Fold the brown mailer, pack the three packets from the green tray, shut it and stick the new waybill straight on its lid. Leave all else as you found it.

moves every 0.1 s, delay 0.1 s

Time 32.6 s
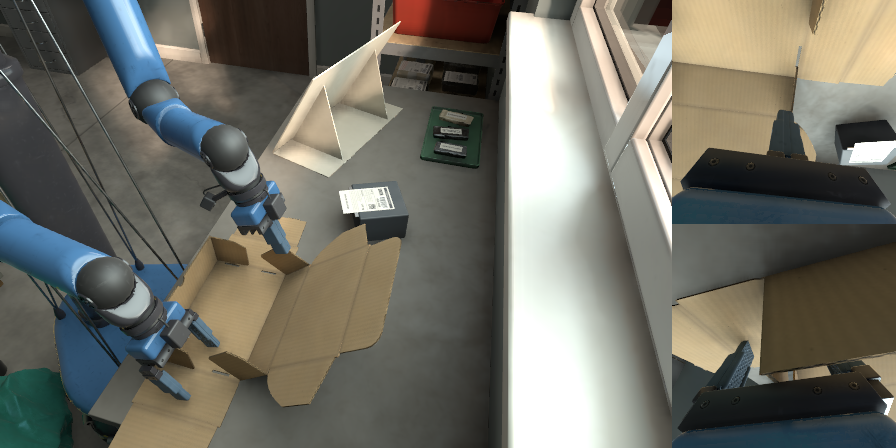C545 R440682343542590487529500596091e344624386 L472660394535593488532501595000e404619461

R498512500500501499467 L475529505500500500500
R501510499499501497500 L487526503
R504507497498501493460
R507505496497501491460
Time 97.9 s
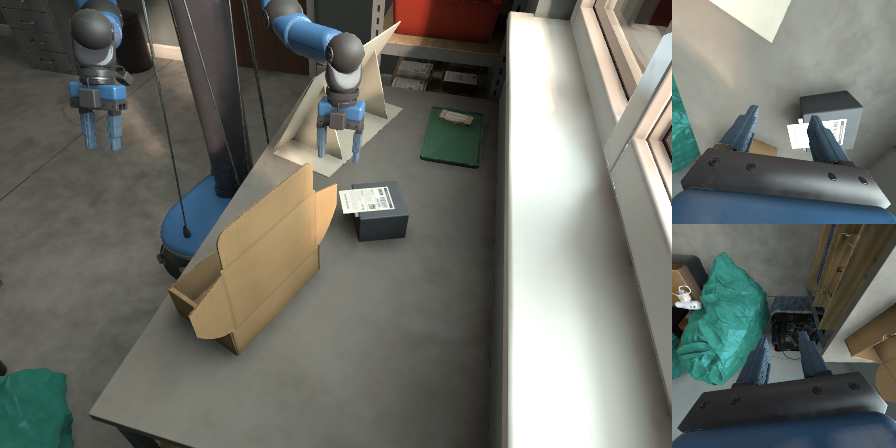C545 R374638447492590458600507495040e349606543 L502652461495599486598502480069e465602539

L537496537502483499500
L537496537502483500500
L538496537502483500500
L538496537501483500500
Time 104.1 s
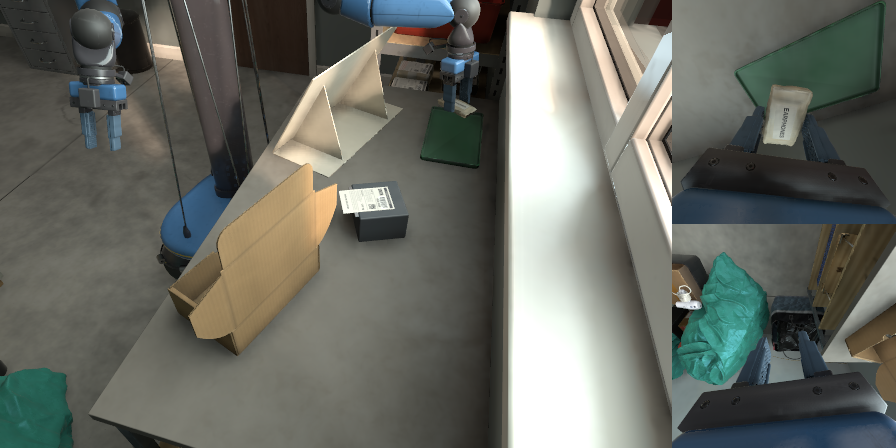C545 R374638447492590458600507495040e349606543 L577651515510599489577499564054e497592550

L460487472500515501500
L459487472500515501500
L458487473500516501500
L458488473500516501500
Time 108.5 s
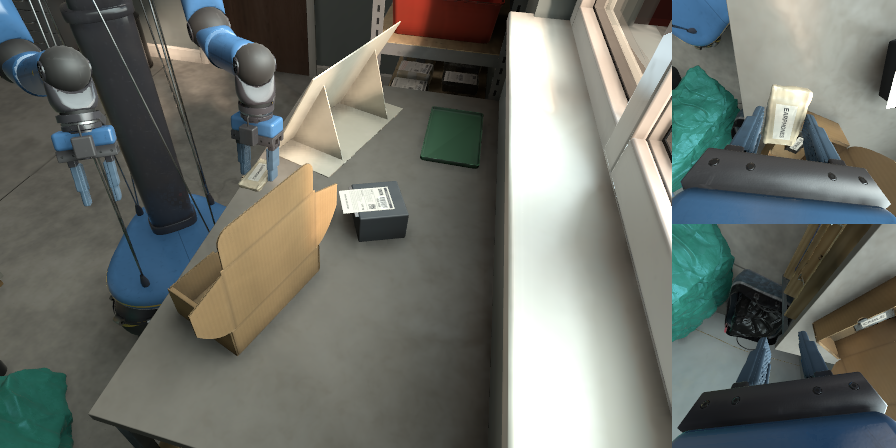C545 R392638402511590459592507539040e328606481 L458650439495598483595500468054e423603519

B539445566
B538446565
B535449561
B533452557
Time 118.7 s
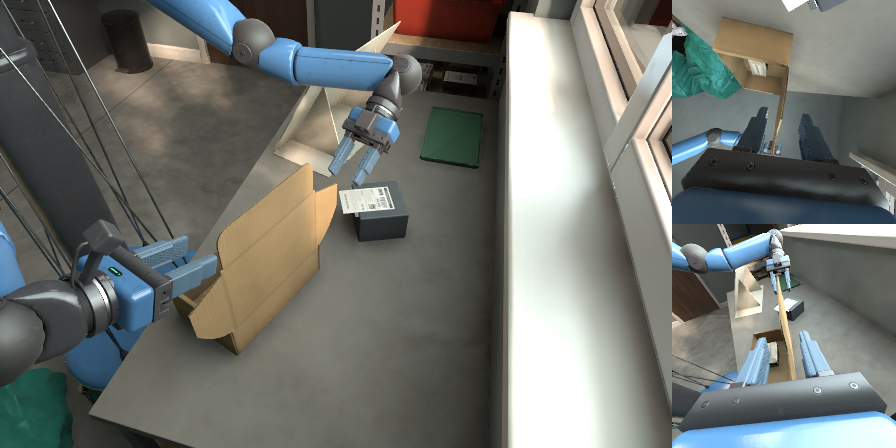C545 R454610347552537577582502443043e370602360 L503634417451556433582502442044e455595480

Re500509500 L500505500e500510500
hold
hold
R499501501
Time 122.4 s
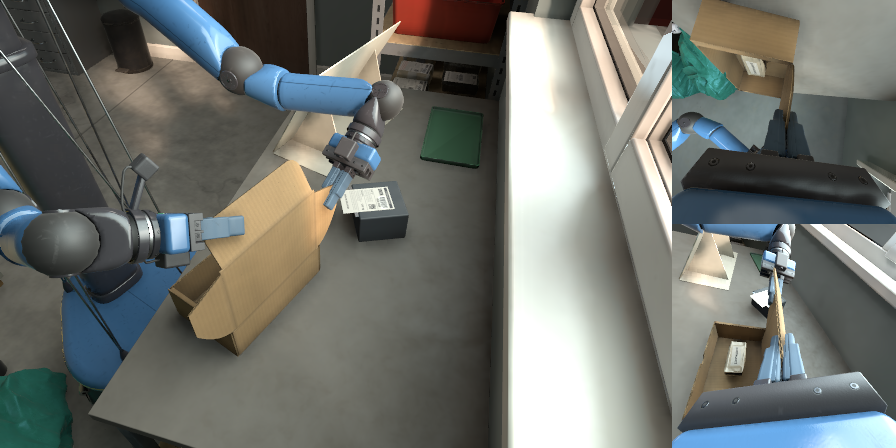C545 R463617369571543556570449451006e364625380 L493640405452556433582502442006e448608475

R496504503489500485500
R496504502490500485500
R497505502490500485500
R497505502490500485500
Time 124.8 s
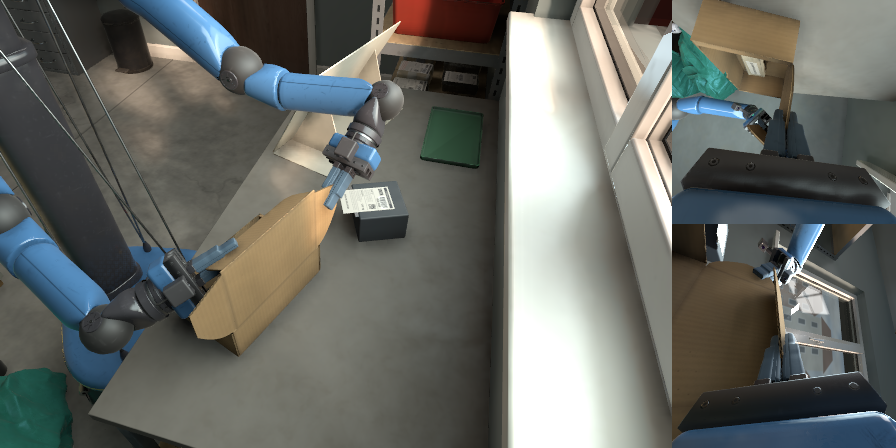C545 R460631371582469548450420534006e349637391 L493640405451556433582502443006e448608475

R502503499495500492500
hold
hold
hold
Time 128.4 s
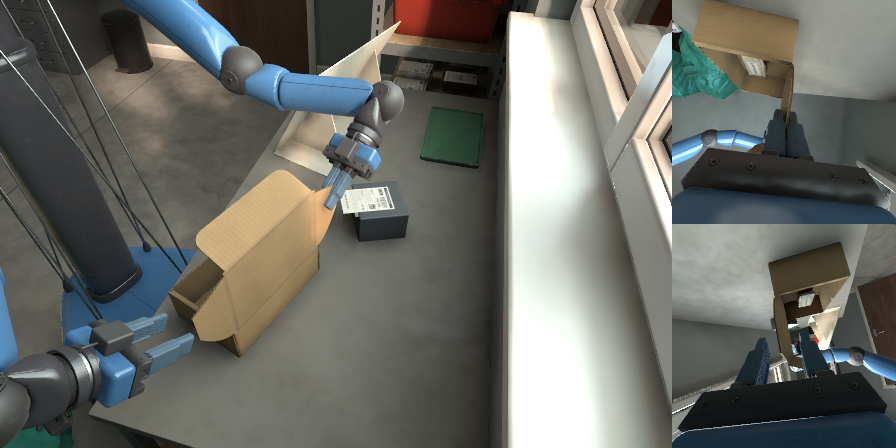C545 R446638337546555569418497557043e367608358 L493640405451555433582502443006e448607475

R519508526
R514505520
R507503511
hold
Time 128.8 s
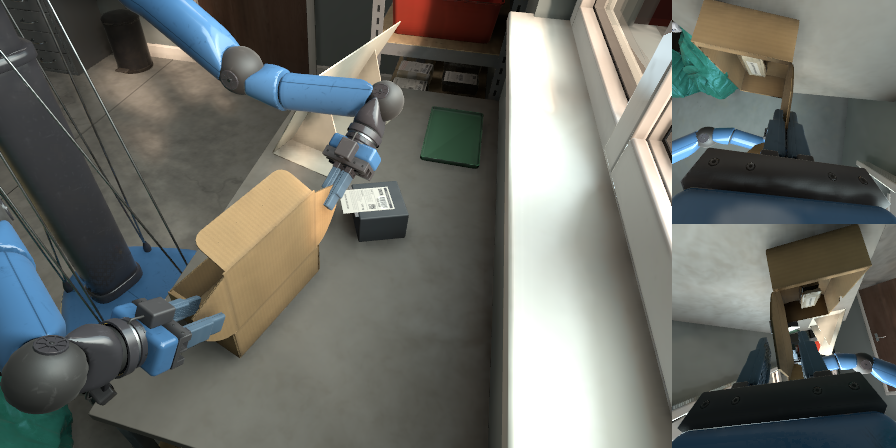C545 R452640346546556569418497557040e369610362 L493640405451555433582502443006e448607475

hold
R499499499500500499460
hold
hold
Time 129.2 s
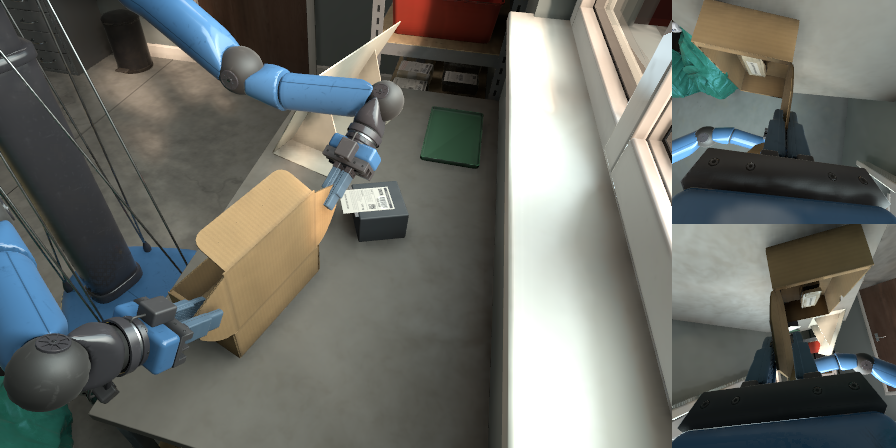C545 R452640346546555569418498557012e369611363 L493640405451555433582502442006e448607475

hold
hold
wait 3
R499500501500508501500 L498500501501492500500
R497500502500516501500 L496500501501484500500
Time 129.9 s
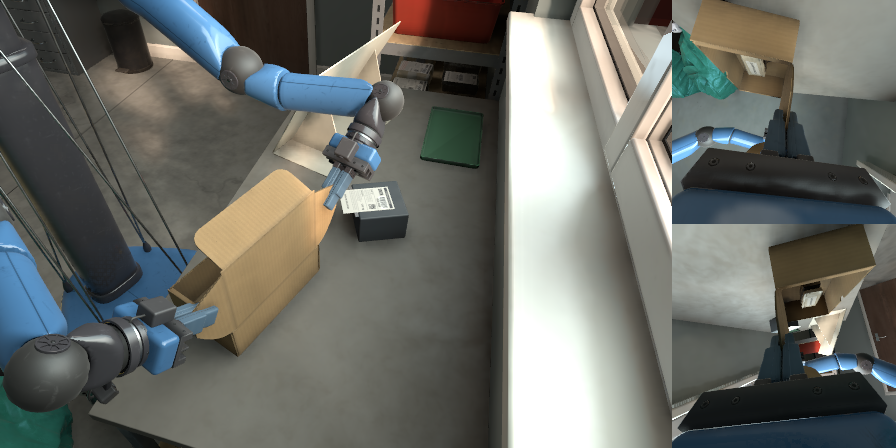C545 R452640346547555568419497558006e367613364 L493640405452556432583502444006e446610476

R495500503499518500500 L494500502501482499500
R496500504499518500500 L494499502500482499500
R497500504500518501500 L495500501501482500500
R497500504500518501500 L495500501501482500500
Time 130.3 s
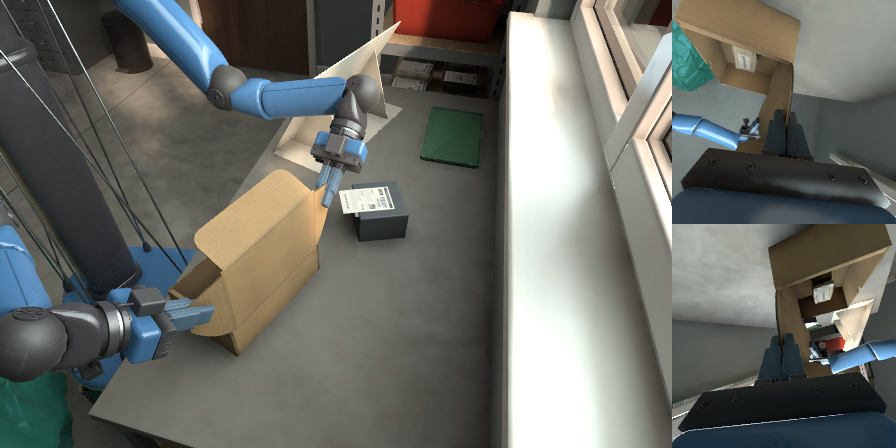C545 R450640347564556553438498578006e358626374 L491640406473556422595502469006e433625482

R498500505500518500500 L495500501500482500500
R498500505500518500500 L494500500500482499500
R498500505500518500500 L494500500500482500500
R499500506500518501500 L495500499501482500500
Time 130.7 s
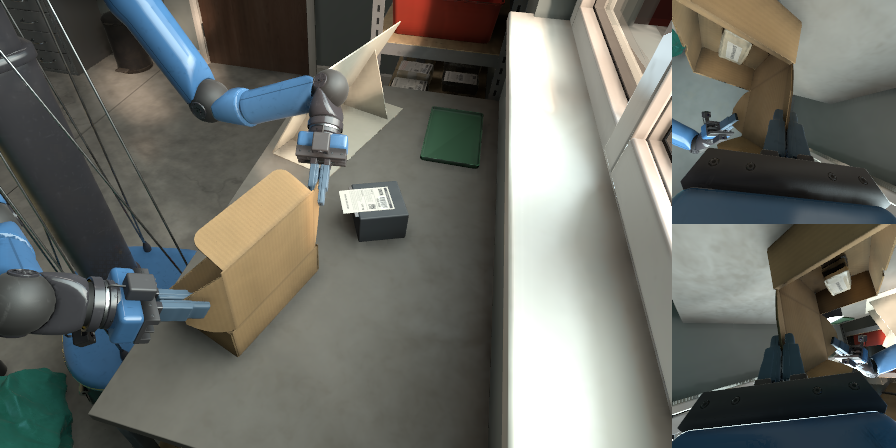C545 R449640349576557532462498592006e350634384 L489640407496557418600502496006e420633485

R499500505500518501500 L495500498501482500500
R500500505500518500500 L494500498500482500500
R500500506500517500500 L494500498500482499500
R500500506500517500500 L495500498500483499500
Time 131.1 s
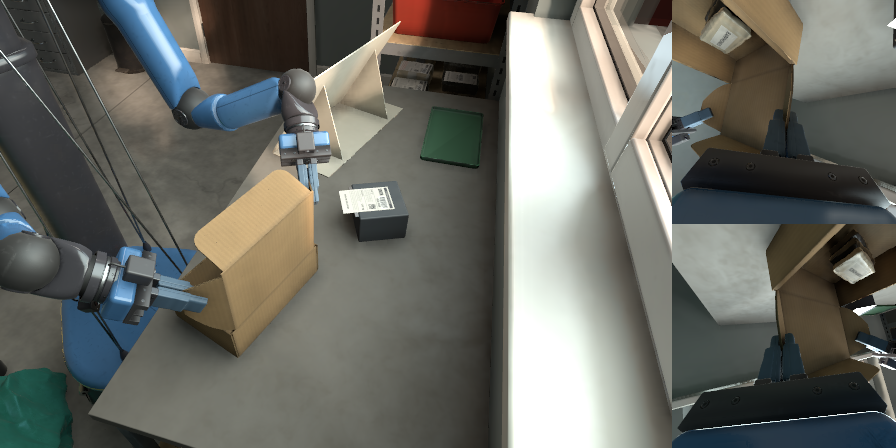C545 R449640351581557513486498599006e345638391 L487640406516557420598502521006e412638487

R500501506499517499500 L494501498500483499500
R499501507498517498500 L493501499499483498500
R498502508498517497500 L492502499498483497500
R498502507498517496500 L492502499497483496500
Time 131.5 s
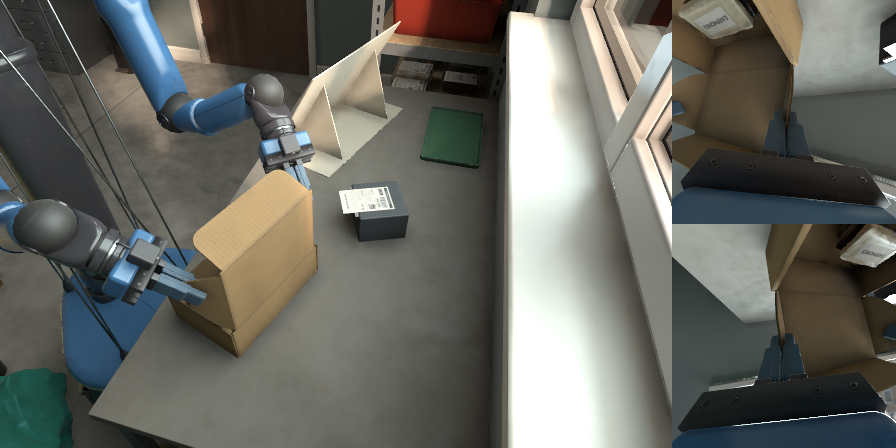C545 R448640354582555489513500599006e340642400 L484640406539556427588500547006e401641489

R498502507498517496500 L492502498497483497500
R499502507499517496500 L493502498497483497500
R500502507499517496500 L494503498497484497500
R500503507499517496500 L494503498496484498500
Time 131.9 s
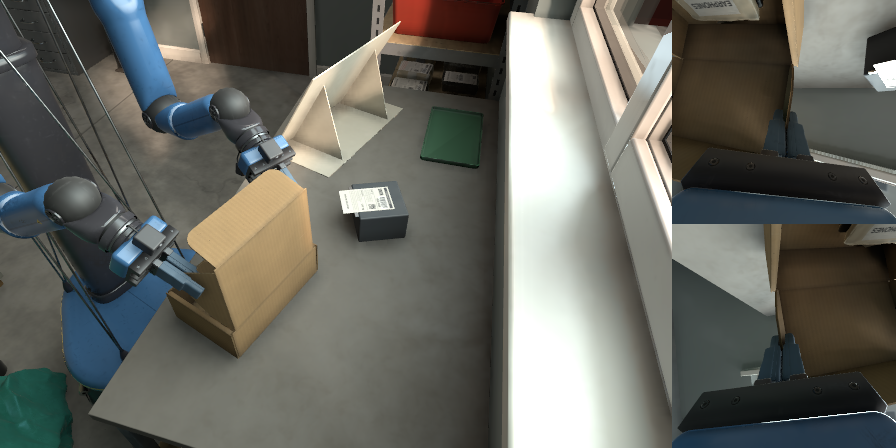C545 R447641357580549465539501592006e334644407 L481641406561550438572499570006e392643492

R500503506499517495500 L494503497496483498500
R499503506499516495500 L493503498495484497500
R496505506496510492500 L492505501493490494500
R492507506493504488500 L491508504491496490500
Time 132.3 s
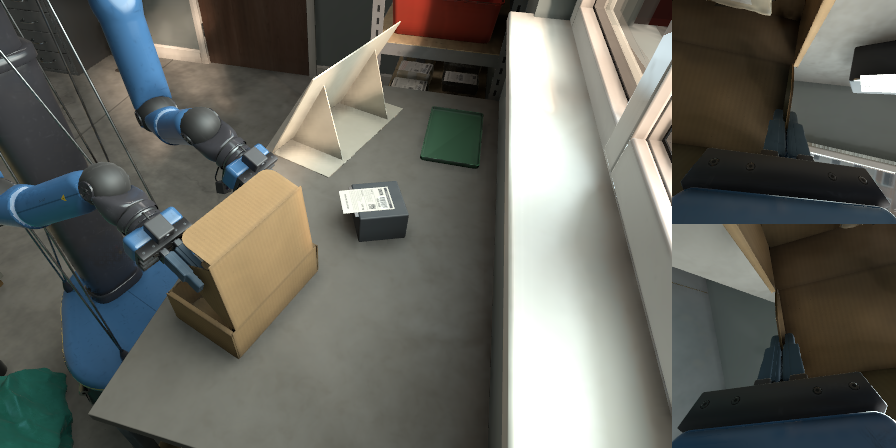C545 R447642360572542444562499578006e332644411 L478641405578542453551501586006e388644493

R489509507491502486500 L489510507490499487500
R490509507491501486500 L490510507490499487500
R492508506492500489500 L492510506492500489500
R495507504494500491500 L494509504493500491500
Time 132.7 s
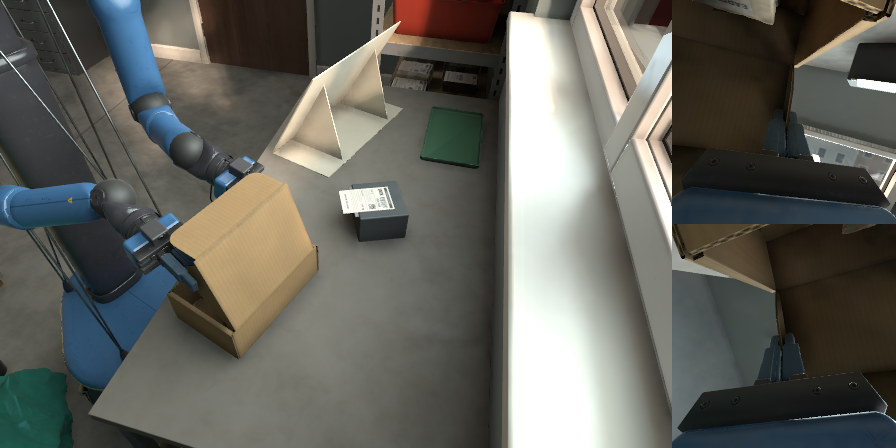C545 R443645363576517437565495576006e319645414 L474645408586517452548504587006e380645503

R496507503495500492500 L495508503494500492500
R496506503495500493500 L495508503494500493500
R496506503495500493500 L496508504495500494500
R496506503495500494500 L497508503495500494500
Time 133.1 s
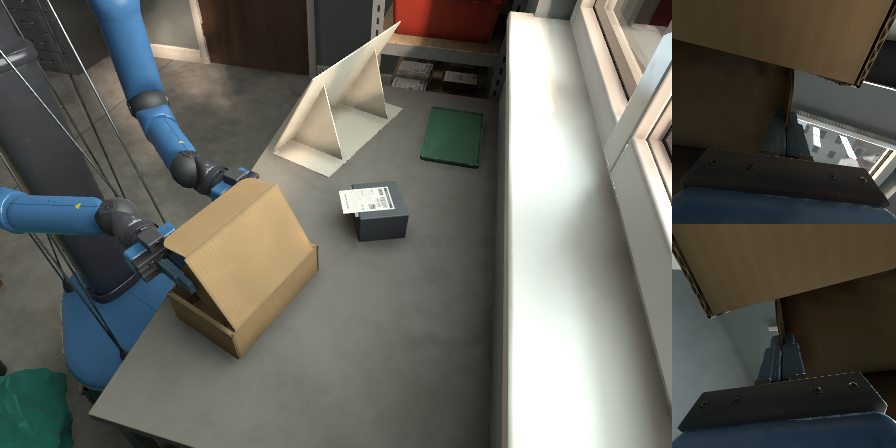C545 R441648364577501436564494577006e316645414 L471648409587501451549506587006e378645506

R497506502495500494500 L497508503495500494500
R498506502496500495500 L497507503496500495524
R499503502498500497500 L498505502498500498500
L500503501499500500500
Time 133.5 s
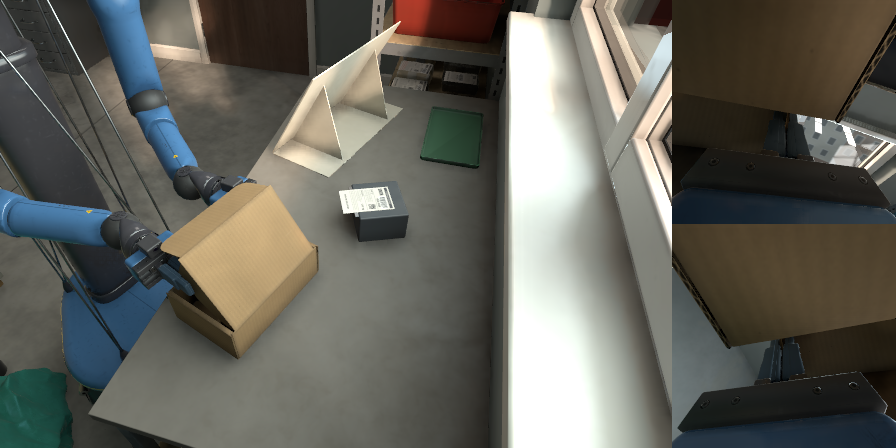C545 R439651365577490437563493577006e316645414 L470650410586490451550506586006e378645506

hold
hold
hold
L499500501501500501500
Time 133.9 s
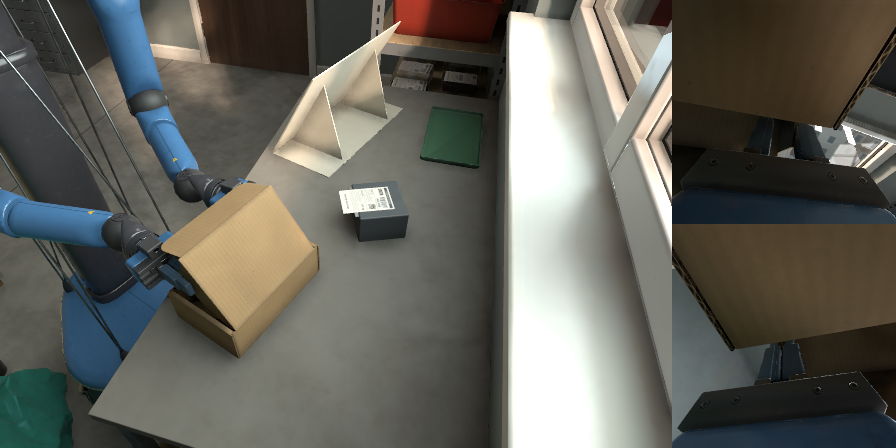C545 R439651366577490437563493578006e316645414 L470651410586490451550507586030e378645507

L494500505504502503500
L489500509507504506500
L487500510508504507500
L487500510508504507500
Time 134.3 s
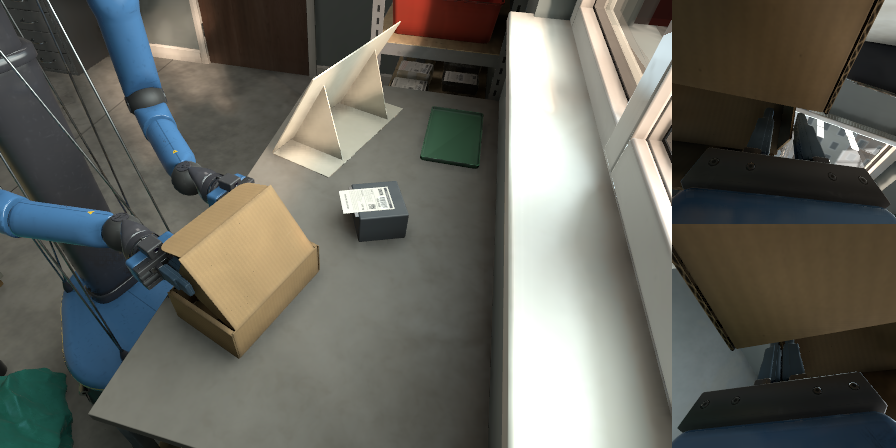C545 R439651366577490437563493578006e316645414 L467651412585497448552504585030e375645511

L487499512508503508500
L486498515508502509497
L487498518508502511500
L490498520509501513489
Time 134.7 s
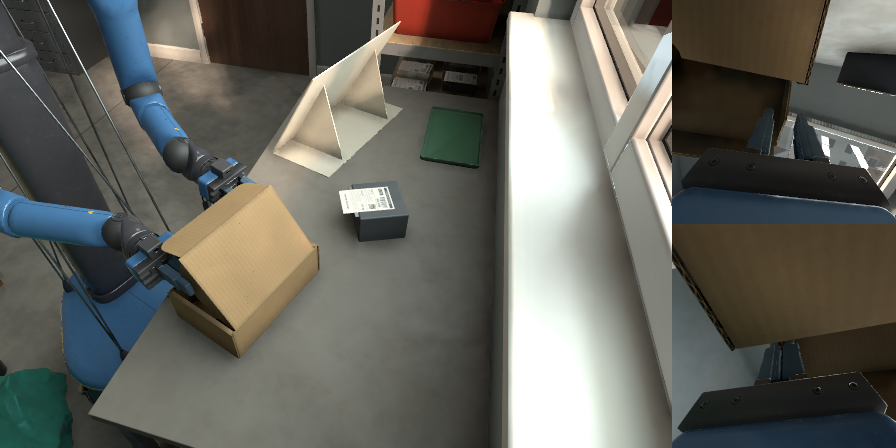C545 R439651366577490437563493577006e316645414 L460651419581517444556501583030e369643520

L497497518508500514500
L505495515507500515488
L511493512507501516500
L514491508506502517497
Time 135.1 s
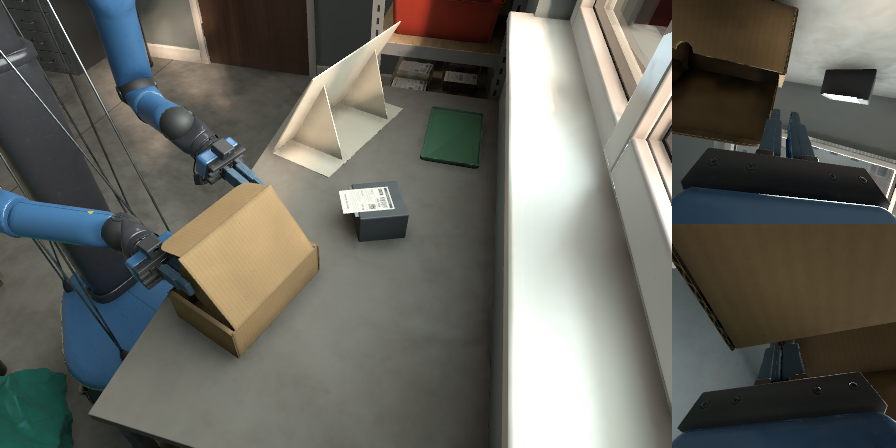C545 R439651366577490437563493577006e316645414 L460649426576537447556503583012e367643519

L516490501504502517500
L516488493502503517500
L517488486501503518500
L518487482501503518500
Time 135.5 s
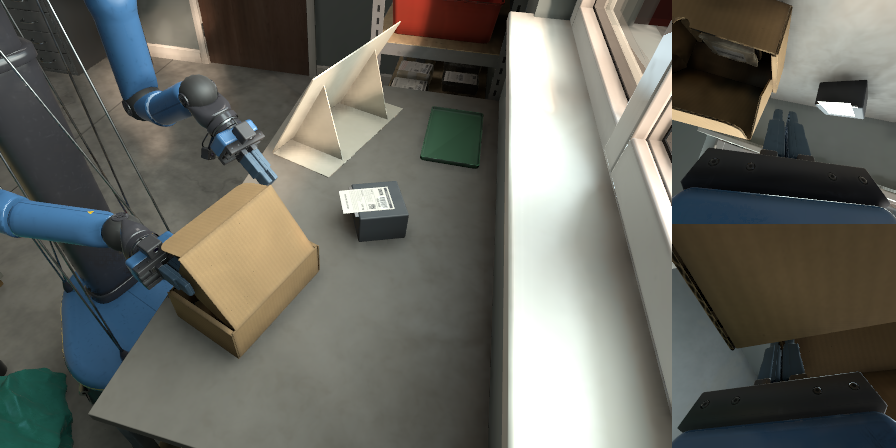C545 R439651366577490437563493577006e316645414 L467644426559561447557515580007e382645501

L519486480500503518500
L518486480500503518493
L516486480500503517500
L512487477500504517500
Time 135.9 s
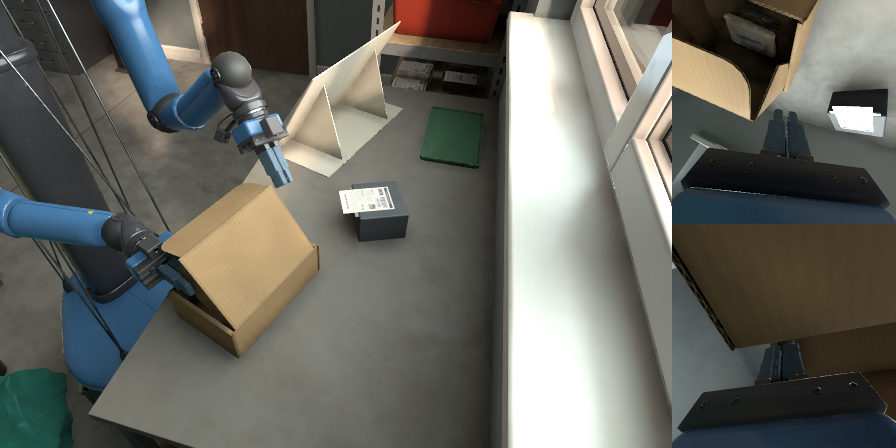C545 R439651366577490437563493577006e316645414 L475638418540573445555529578007e399642489

L500491467500505516500
L486495457500505515500
L478498452499505513500
L476499453499505512500
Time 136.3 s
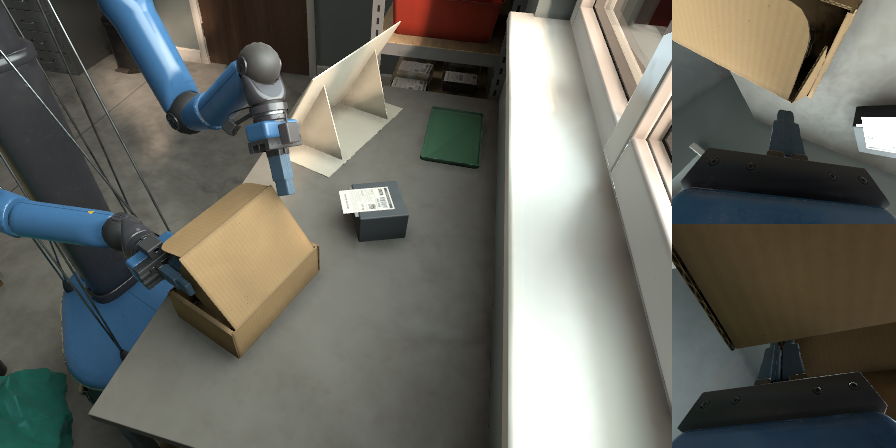C545 R439651366577490437563493577006e316645414 L474634401514580442552544574000e415633474

L475502457499504511500
L475504464499504510500
L478508482499503507500
L483511499
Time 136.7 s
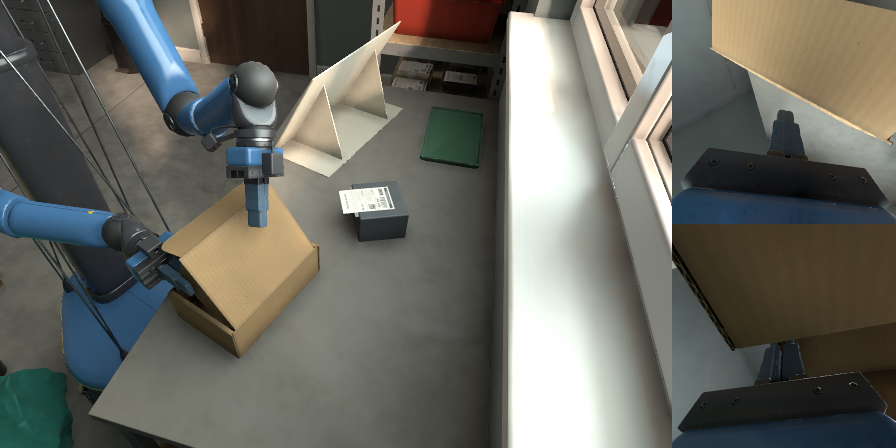C545 R439651366577490437563493577006e316645414 L463636383497581441549553570000e415629467

L490509504
hold
hold
hold
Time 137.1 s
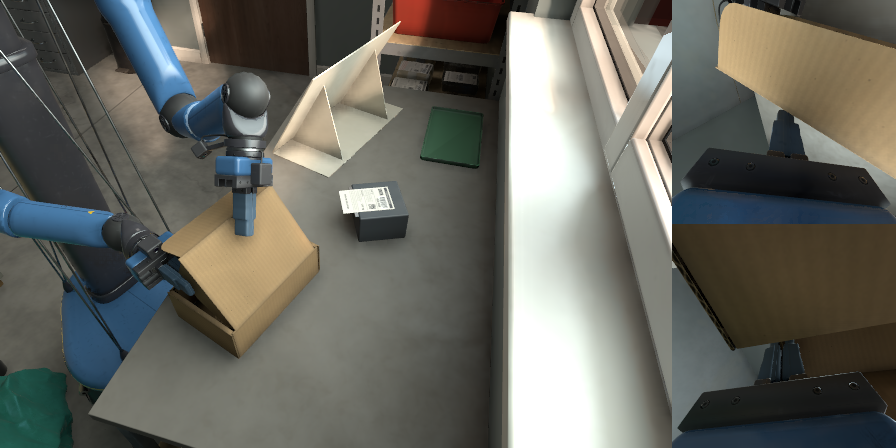C545 R439651366577490437563493577006e316645414 L459639384496580441548553570000e413631469

hold
R500500500500500499524
hold
hold
hold
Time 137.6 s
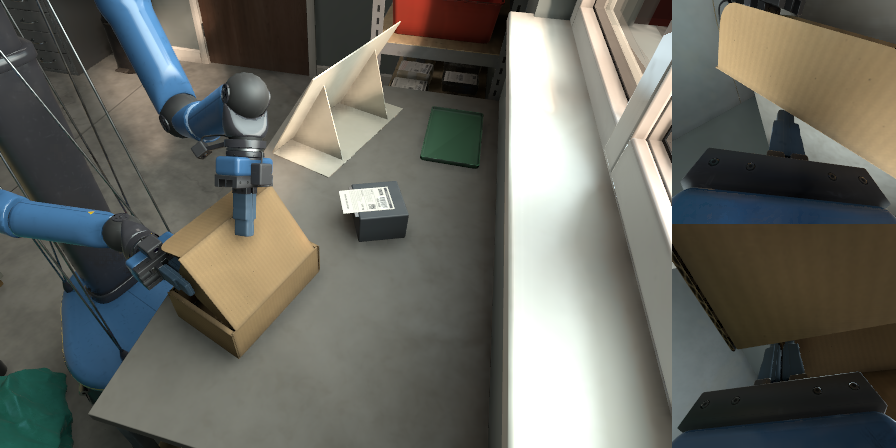C545 R439651366577490437563493577006e316645414 L459639384496580441548553570000e413631469

R500499500
hold
R499500501500500501500
R493500503501498506500
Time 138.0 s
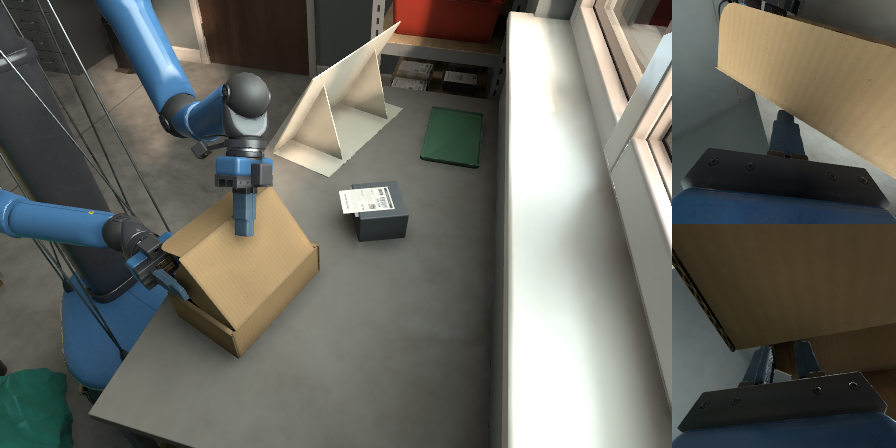C545 R439651366577489437563493577030e316645414 L459639384496580441548553570000e413631469

R487500506503495510500
R485500508504494511500
R486499508504495511497
R485499508505497511500
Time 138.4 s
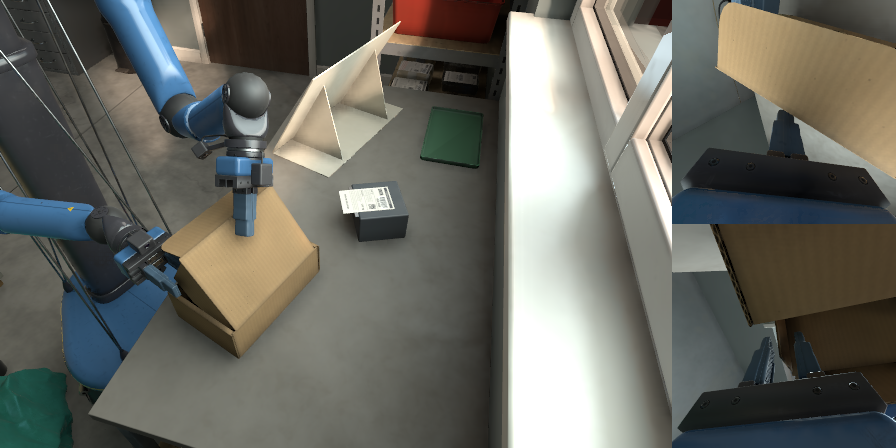C545 R434651368581504442558498581030e306644416 L459639384496580441548553570000e413631469

R484499508507498512494
R482498509508499513500
R480497510509499514497
R480497511510499515500
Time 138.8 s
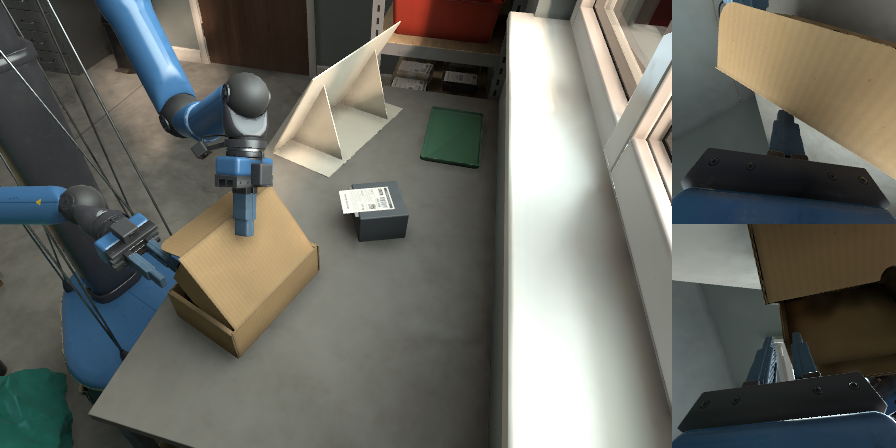C545 R426650372580525445556500583021e300643417 L459639384496580441548553569000e413631469

R482496512511499515495
R486494512513499512500
R490493512515499509495
R494492512516498507500 L499502501500499500500
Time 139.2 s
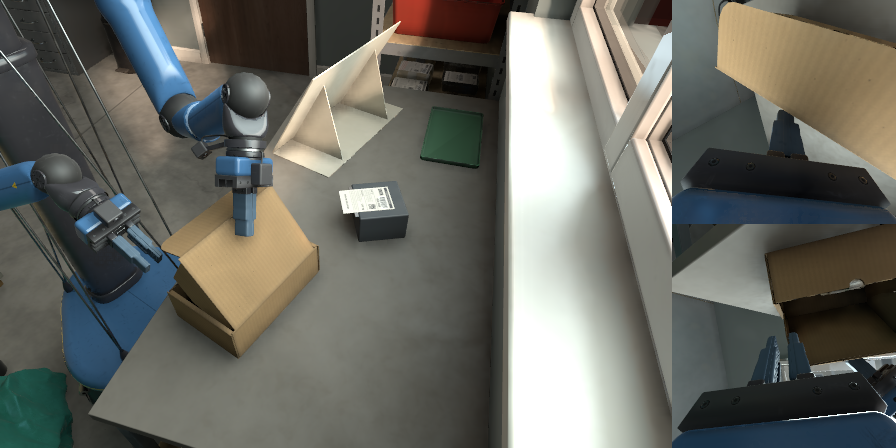C545 R418648377573550454555495583011e301643417 L459639384496580441548553569000e413631469

R497491511517497505497 L498504501
R500490511518497504500 L496506502
R502490512518498504493 L495507502
R504491513518498504500 L494508503
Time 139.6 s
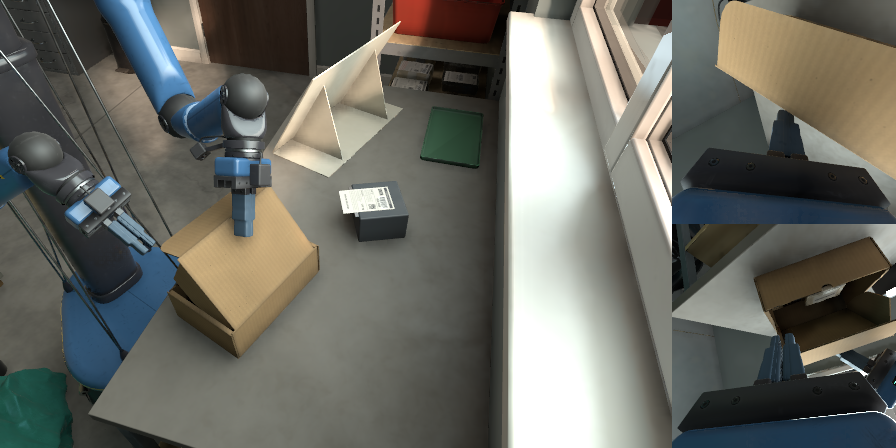C545 R417644383570566473553477582000e310644416 L458640385497580440548554570000e412632470

R508493515518498503500 L494509503
R520497522516498500500 L494510503
R532502529514498498500 L494510504
R539506532513498497500 L496506502
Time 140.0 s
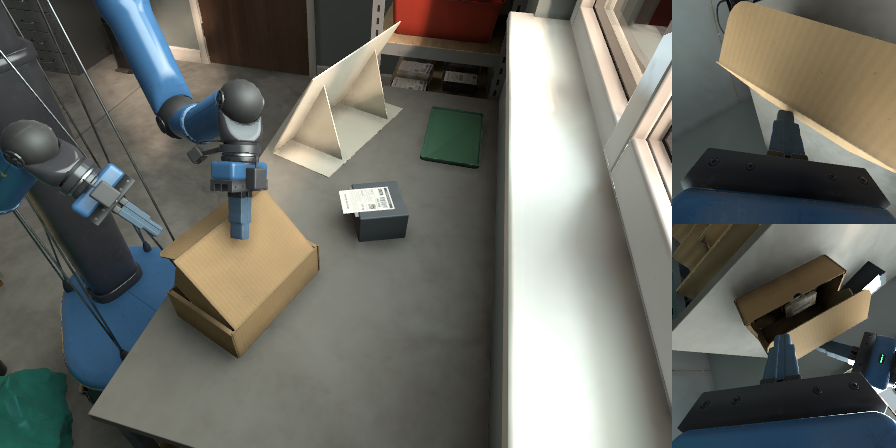C545 R422641390569572491551460576000e318645414 L456643386497580441548553570000e410634472

R540508530511498497500 L498503501
R527510517506499498500
R511512503 L499502500
R504512497 L499502500
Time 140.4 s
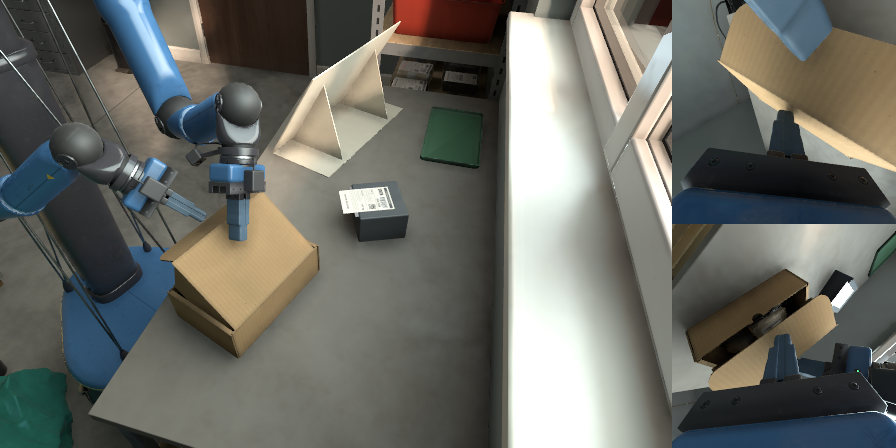C545 R437645401572570503548447570000e327645412 L455644387497580440548554570000e408635473

R504512496500500499500 L498503500
R506511495
R508510494 L499502500
R510509493
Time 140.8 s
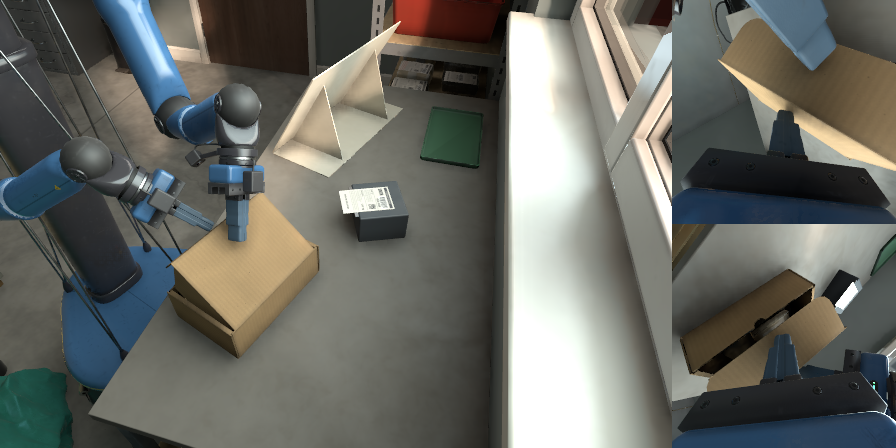C545 R439650400572569504547447570000e327645412 L455645387497580441548553570000e408635473

R509508493 L499502501
R503510497 L497506502
R498513502500500500500 L495510503
R495515504 L495512504
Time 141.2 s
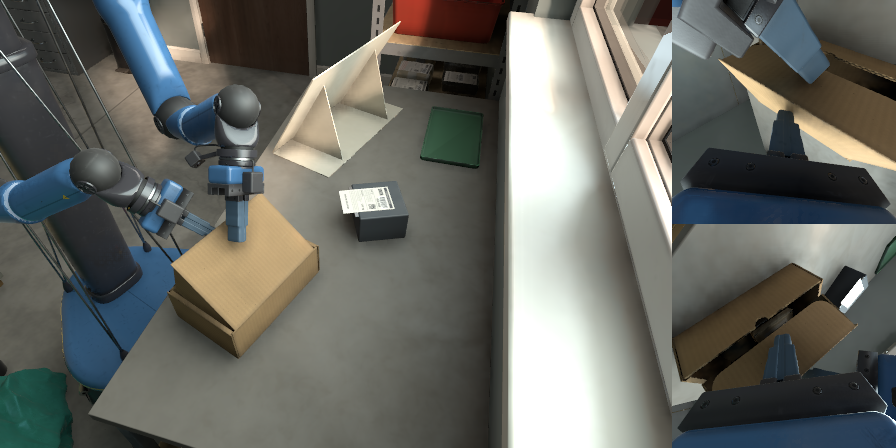C545 R442654398572569504547447570000e328645412 L454646387497580441548553570000e407636474

R495514503 L495512503
R496515502 L496512503
R496514502 L496512503
R489505502 L498508502
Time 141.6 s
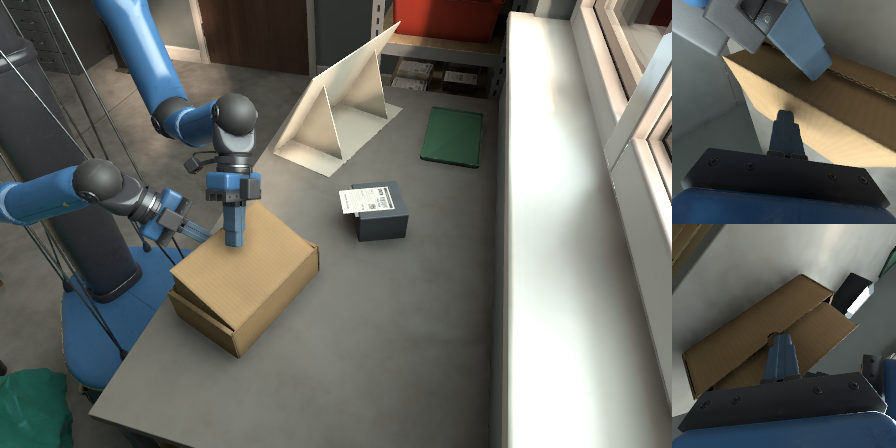C545 R440661399572569504547447570000e323645413 L452651389497580440548554570000e404637477

R481496502 L499504501
R478492502 L498507501
R479492501 L497513502
R487495501 L498515502
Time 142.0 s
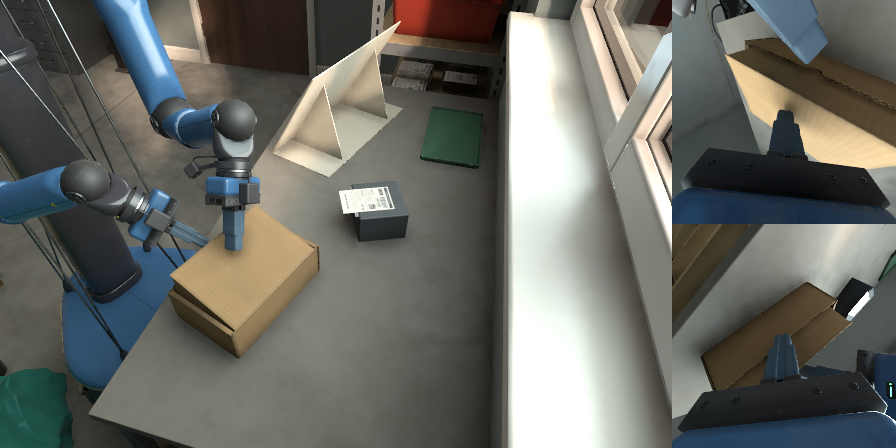C545 R432660400572569504547447570000e314645415 L451655389497580441548554570000e402639479

L499514501
L499512500
L500511500
L500509500
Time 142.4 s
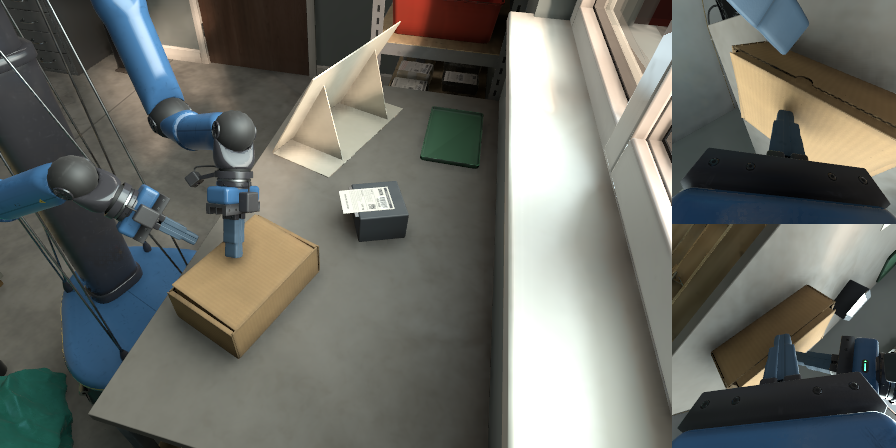C545 R430659400572569504547447570000e314645415 L450660390497580441548554570000e401639480

L500507500
L500505500
hold
hold
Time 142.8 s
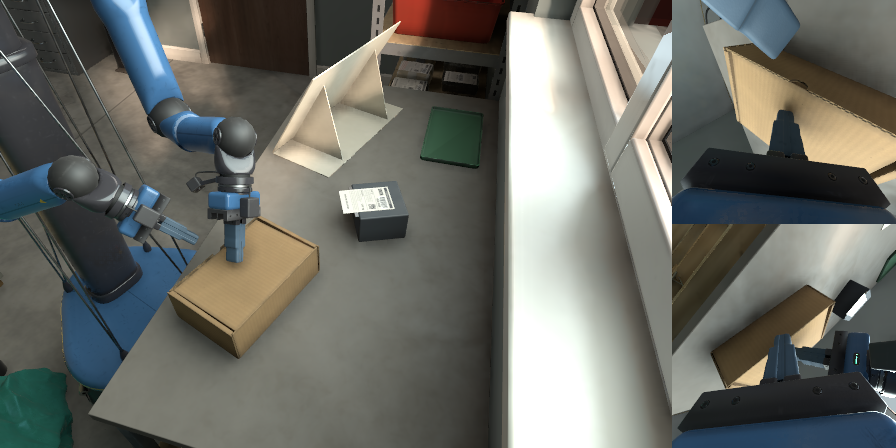C545 R430659400572569504547447570000e314645415 L450663390497580440548554570000e400640481

hold
hold
R501500499
hold
R500500499
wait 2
R502499494501500500500 L507485507500499500510
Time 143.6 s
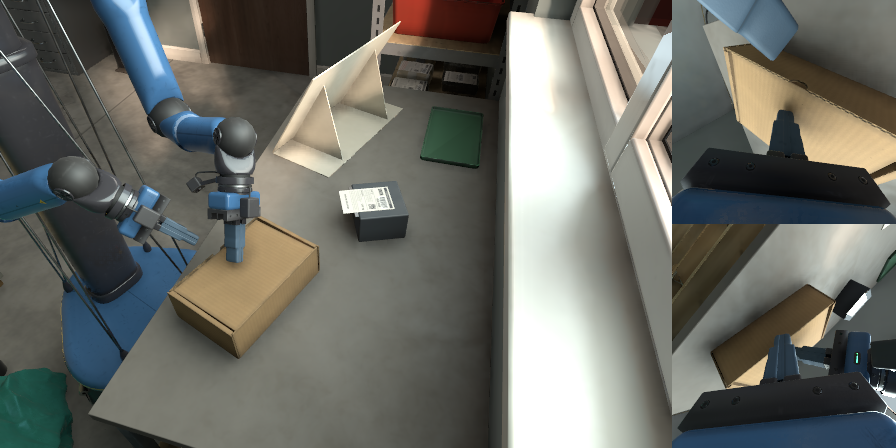C545 R430659400572569504547447570000e314645415 L450663390497580440548554570000e400640481

R503497488502499500500 L514472513500497500508
R503496485 L514477511498491499500
R503496485501499501500 L510490507496486499509
R503496486501499501500 L508496505494483499500
